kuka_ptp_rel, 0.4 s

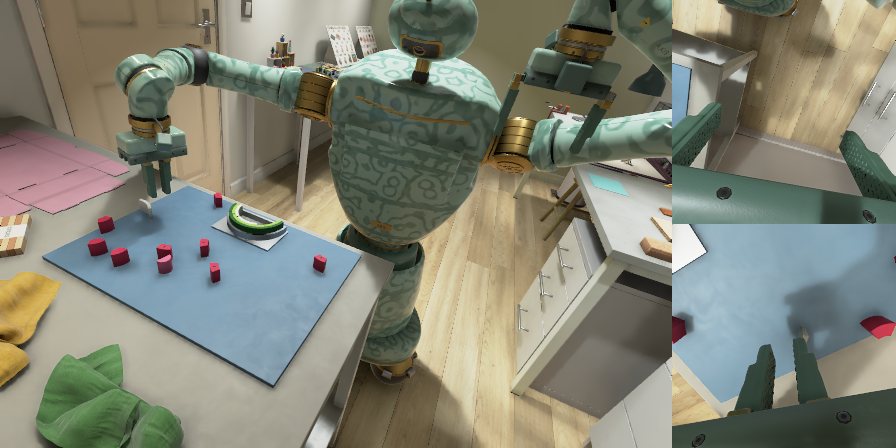R joints 135 80 -110 110 -122 112 -78, 496 -431 835, 3 -1 -100, 94 -33 3, 18. L joints 151 53 -72 121 -104 154 -161, 344 226 1077, 0 0 -100, 0 100 0, 110. Torso joints 126. Base. Camera 977 78 1218, -81 -21 -55, -34 93 15

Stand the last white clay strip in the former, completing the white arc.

R: PTP_REL {A1 -0.92, A2 -0.29, A3 -0.18, A4 -6.09, A5 0.26, A6 0.73, A7 -3.91}
